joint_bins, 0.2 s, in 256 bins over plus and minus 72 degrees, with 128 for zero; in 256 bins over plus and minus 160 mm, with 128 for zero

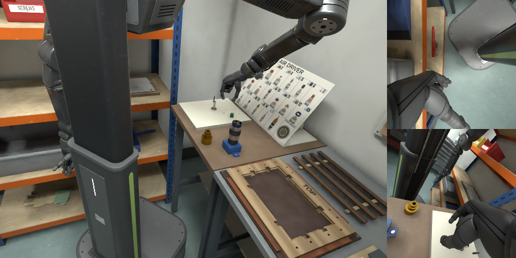R joints 70 64 -114 104 117 -42 -92, 335 -232 957, -2 0 -100, -29 96 1, 18, tips 13 17 105, 13 59 106, 5 36 63, -9 34 56, -18 33 50. L joints -25 9 -8 33 10 -25 11, -111 273 625, -81 -5 -58, -56 -18 81, 81, tips 13 10 103, 18 -89 104, 3 -90 105, -11 -90 102, -24 -88 86. Torso joints 926. Base. Camera -521 -512 1375, 75 37 -55, 49 -87 9

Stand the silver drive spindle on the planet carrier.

125 113 133 113 131 127 129 40 128 131 128 128 125 127 128 128 128 128 128 128 128 128 128 128 128 128 128 128 128 128 255 128 128 128 128 128 128 128 128 128 128 128 128 128 128 128 128 128 128 128
